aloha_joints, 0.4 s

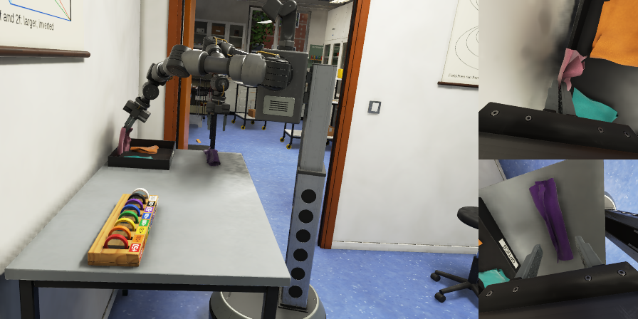R joints 105 13 -109 138 -69 -2 109, 343 -121 152, 0 1 -100, -98 -22 0, 61. L joints 94 -9 -120 50 -62 -7 78, 725 42 129, 49 13 -86, -84 -22 -50, 3. Torso joints 800. Base. Camera -24 1655 464, 13 -96 -25, -98 -16 9
[1.645, -0.160, -2.088, 0.875, -1.081, -0.126, 1.360, 0.02, 1.831, 0.235, -1.905, 2.414, -1.199, -0.033, 1.908, 0.55, 0.800, 0.000, 0.000, 0.000]

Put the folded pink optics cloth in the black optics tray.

[1.625, -0.160, -2.095, 0.866, -1.063, -0.135, 1.348, 0.00, 1.831, 0.234, -1.905, 2.414, -1.199, -0.033, 1.909, 0.55, 0.800, 0.000, 0.000, -0.001]
